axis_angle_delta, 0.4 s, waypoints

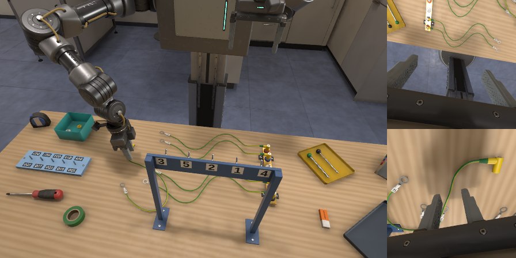R 491 -212 67, 1 13 -99, -97 -25 -5, 34. L 346 174 454, 0 0 -100, 0 -100 0, 110. Camera 987 129 736, -70 -13 -70, -19 98 0

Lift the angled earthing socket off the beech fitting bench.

right position: -10.8 -1.8 0.1; rotation: -0.76 -0.09 0.65 15.6
left position: 0.0 0.0 0.0
